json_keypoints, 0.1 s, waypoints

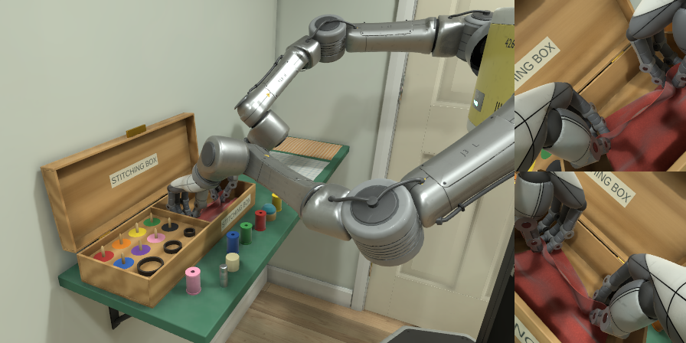R 727 -19 28, 9 0 -100, 100 -1 9, 0, tips 18 47 133, 25 60 135, 7 59 134, -11 55 131. L 770 111 30, 6 -3 -100, -89 45 -7, 0, tips 18 -48 132, 24 -63 135, 6 -59 135, -11 -58 131. Base. Camera 490 875 498, 14 -91 -39, -99 -17 3
{"right": {"points": [715.9, -19.3, 147.6, 716.7, -18.8, 27.2, 736.6, -18.9, 29.0], "thumb": [18.1, 47.5, 133.0], "index": [25.0, 60.2, 135.4], "middle": [6.7, 59.2, 134.5], "ring": [-11.4, 55.5, 131.2]}, "left": {"points": [762.4, 114.5, 149.8, 760.9, 115.4, 29.4, 778.7, 106.5, 30.8], "thumb": [18.4, -48.4, 132.1], "index": [24.1, -63.1, 135.0], "middle": [5.8, -59.5, 134.6], "ring": [-11.0, -57.5, 131.2]}, "base": [0.0, 0.0, 0.000]}

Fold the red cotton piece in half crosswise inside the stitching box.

{"right": {"points": [715.2, -19.4, 149.5, 715.9, -19.0, 29.1, 735.8, -19.3, 30.9], "thumb": [19.1, 58.6, 128.2], "index": [23.2, 50.9, 131.9], "middle": [6.7, 55.0, 133.5], "ring": [-11.4, 55.4, 131.2]}, "left": {"points": [761.5, 114.7, 151.6, 760.7, 115.8, 31.2, 778.5, 106.9, 32.6], "thumb": [18.4, -58.7, 127.8], "index": [23.3, -56.9, 132.3], "middle": [5.7, -55.8, 132.9]}}
